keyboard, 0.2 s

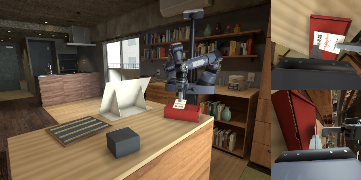R 330 292 1082, -31 34 -89, -15 -94 -31, 0. L 299 272 995, 0 100 0, 45 0 89, 0. Base. Camera 1206, 0 19 98, 100 2 0

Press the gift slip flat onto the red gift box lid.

R> d2 f13 w4 x1 L> a6 f21 w6
